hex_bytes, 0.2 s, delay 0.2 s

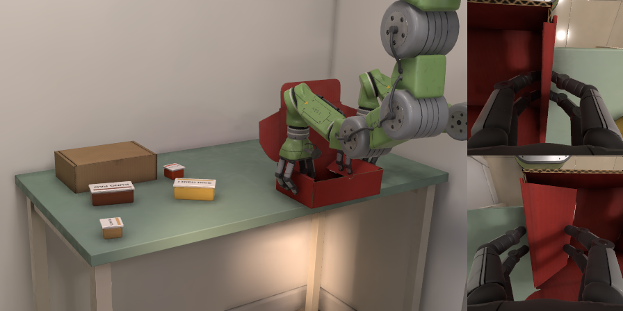R 383 574 1772, -12 99 -8, -84 -14 -52, 61, tips 19 -38 147, 18 39 147, -18 39 147, -18 -37 147. L 191 601 1654, 1 100 0, -84 1 -55, 5, tips 19 11 143, 18 -11 144, -18 -12 144, -18 10 143. Base. Camera 634, 1 30 96, 100 -3 0

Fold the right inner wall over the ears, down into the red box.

80080080080F8067FE86B8008008008008008008007F27FF800800800800800800800800800FFF800800800800800800800800800800800800800800800
